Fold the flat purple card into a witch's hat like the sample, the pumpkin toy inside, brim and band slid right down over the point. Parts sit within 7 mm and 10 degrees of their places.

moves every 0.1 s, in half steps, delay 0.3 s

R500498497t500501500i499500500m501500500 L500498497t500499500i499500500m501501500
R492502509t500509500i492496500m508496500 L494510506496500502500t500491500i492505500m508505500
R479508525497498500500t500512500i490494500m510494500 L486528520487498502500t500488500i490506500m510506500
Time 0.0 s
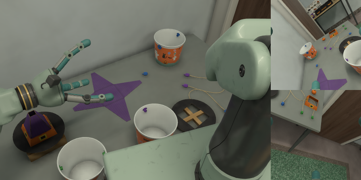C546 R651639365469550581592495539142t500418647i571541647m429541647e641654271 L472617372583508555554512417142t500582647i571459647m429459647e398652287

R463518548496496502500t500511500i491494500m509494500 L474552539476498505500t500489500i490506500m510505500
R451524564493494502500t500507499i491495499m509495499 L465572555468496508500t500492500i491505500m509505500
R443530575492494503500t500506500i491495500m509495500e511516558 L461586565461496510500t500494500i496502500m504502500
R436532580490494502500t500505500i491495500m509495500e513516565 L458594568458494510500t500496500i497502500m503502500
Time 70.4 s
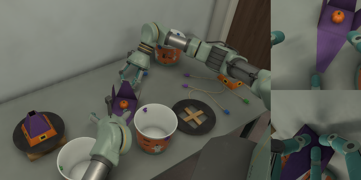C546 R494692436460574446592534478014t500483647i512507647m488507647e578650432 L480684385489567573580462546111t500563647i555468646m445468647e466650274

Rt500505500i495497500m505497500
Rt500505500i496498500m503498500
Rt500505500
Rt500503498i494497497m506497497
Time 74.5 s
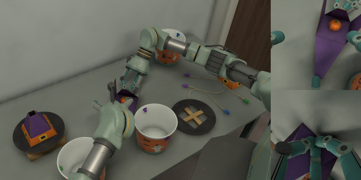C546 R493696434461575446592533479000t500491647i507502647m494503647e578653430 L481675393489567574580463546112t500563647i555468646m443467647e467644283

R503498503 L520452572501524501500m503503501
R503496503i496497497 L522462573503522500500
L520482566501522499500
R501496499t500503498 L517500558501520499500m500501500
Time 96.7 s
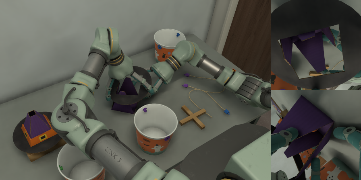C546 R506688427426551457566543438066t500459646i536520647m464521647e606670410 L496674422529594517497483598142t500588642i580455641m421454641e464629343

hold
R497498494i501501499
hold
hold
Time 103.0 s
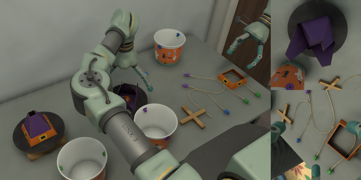C546 R603670457446578468570563534107t500438646i554530647m447531647e668631414 L491667422500600500499500600142t500604631i590448633m410448633e475613352

hold
hold
hold
hold
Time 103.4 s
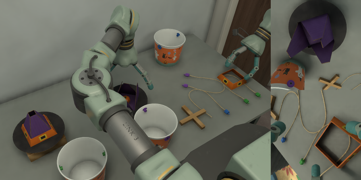C546 R604682456447579469568562539107t500438646i554530647m447531647e670637412 L491666422500600500499500600142t500604631i590448633m410448633e475611352

hold
L498498496
R498496496
hold
L498498496
R498496496
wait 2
R497510497501498499500
R497524497
R496540496
R497544497500498500500
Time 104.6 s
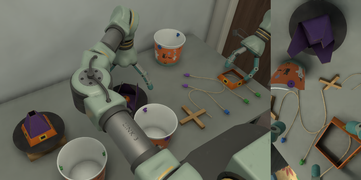C546 R604682456447579469568562539107t500438646i554530647m447531647e670638412 L491666422500600500500500600142t500604631i590448633m410448633e475611352

R497542497
R498532496
R498520496
hold
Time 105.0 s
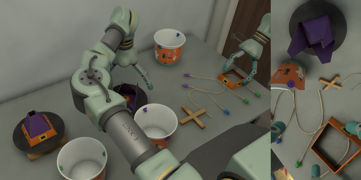C546 R604686456447579469568561540107t500438646i554530647m447531647e669640412 L491666422500600500499500600142t500604631i590448633m410448633e475611352

hold
hold
Rt500506500i497499500m503498500 L484490476509504503500
R501496499t500507500i490495500m510495500 L466480454516510504500
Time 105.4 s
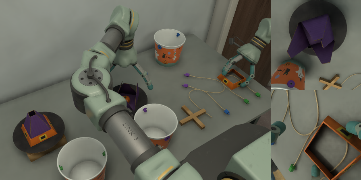C546 R604692456447579468568561540107t500438646i554530647m447531647e668642412 L491666422500600500499500600142t500604631i590448633m410448633e475611352

Rt500505500m509495500 L443468427528516505500e397510405
Ri496498500m504498500 L430460408536520506500e385514377
Ri501501500m499501500 L421454397540520507500
Rt500501500 L418452395540522510500
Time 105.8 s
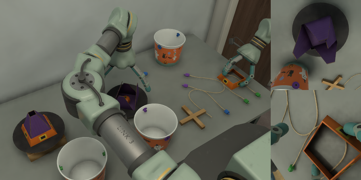C546 R604692456447579468568561540099t500443647i550529647m450529647e668642412 L489666419499600503501497600142t500604631i590448633m410448633e470611349

Rt500503500 L419452393539522512500
Rt500504500 L418454395539522512500
Rt500499500i499500500m501500500 L418456395540522513500
Rt500501500i496498500m503498500 L418456395539522515500
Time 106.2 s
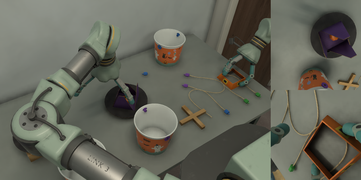C546 R604692456447579469568561540096t500445646i549528647m451528647e668642412 L475658403496596527515474595142t500604631i590448633m410448633e451613326

Rm504498500 L417456393540520516500
L419456396537520516500
L428460407534516516500
L441468425529514513500
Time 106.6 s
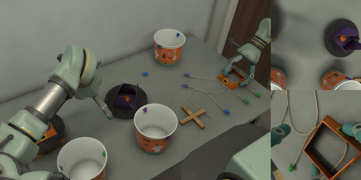C546 R604692456447579469568561540094t500446647i548528647m451528647e668642412 L463652389494589546527457586142t500604631i590448633m410448633e440616298

L463478451
R500494497
R497472497 L494494492
R489444495500502500500
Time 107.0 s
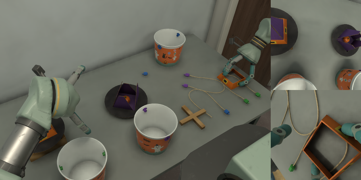C546 R604692456447579469568561540092t500448647i548527647m452527647e668642412 L451645374492577564540444573142t500604631i590448633m410448633e439619271

R459424483500510500500
R424420467501516499500 L500498497501500501500
R394424455501522499500
R381430451501524499500 L500498497
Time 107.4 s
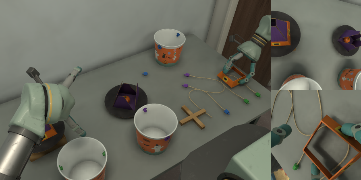C546 R603687456447579469568561540092t500448647i548527647m452527647e668640412 L448644372492574566542442570142t500604631i590448633m410448633e439619266

R374438450501524499500
R371446450501524499500
R368456447500526500500
R367462448500526500500e420526529
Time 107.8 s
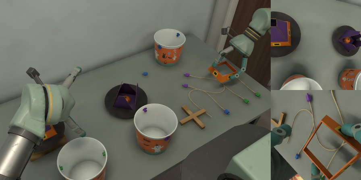C546 R586675450445580476573560532091t500448647i548527647m453527647e667639413 L448644371492574567542442570142t500604631i590448633m410448633e439619266

R366466447500526500500e409528529
R366466447500524500500e396522531
R366468447500526500500e390516528
R367468446500526500500e385510526
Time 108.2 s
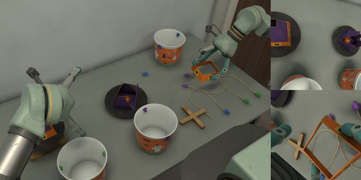C546 R565668442443581484578559522091t500448647i547527647m453527647e658642417 L448644371492574567542442570142t500604631i590448633m410448633e439619266

R366468447501526501500e377506522
R367466446500524503500
R366468447500524503500
R367470446500524503500
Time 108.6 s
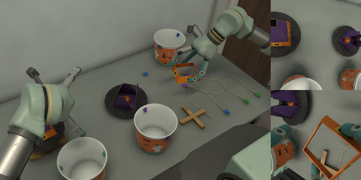C546 R542664434442581493580559511091t500448647i547527647m453527647e641645422 L448644371492574567542442570142t500604631i590448633m410448633e439619266

R366478447500526503500
R366486447500526503500
R366496447500526503500
R370504448502524504500e376478476
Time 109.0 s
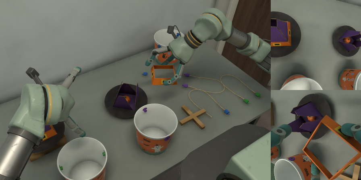C546 R520659426441580501580559500091t500448647i547527647m453527647e620644425 L448644371492574567542442570142t500604631i590448633m410448633e439619266

R391514455502520504500e402474479
R420518468502514504500e433478483
R454514481e461490488
R481508491500504503500e481498493
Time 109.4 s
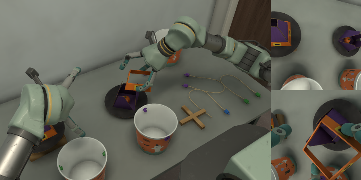C546 R497659418440580509579560488091t500448647i547526647m453527647e598642422 L448644371492574567542442570142t500604631i590448633m410448633e439619266

hold
hold
hold
hold
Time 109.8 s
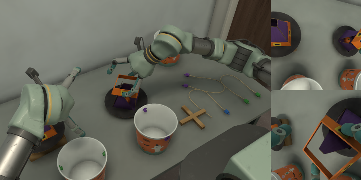C546 R489661415440579512577561485091t500448647i547526647m453527647e590638420 L448644371492574567542442570142t500604631i590448633m410448633e439619266

hold
hold
R506498503 L506496500
R507498504 L507496501
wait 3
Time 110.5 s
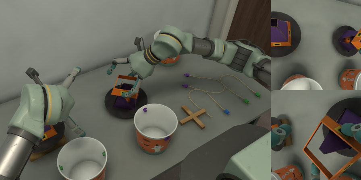C546 R489662414440579513577562484091t500448647i547526647m453527647e590638420 L448644371492574567542442570142t500604631i590448633m410448633e439619266

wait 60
R501500493511500497500e493480502
R501502490522500494500
R501508487528498494500e486460503
R503516491524500495500e492468503
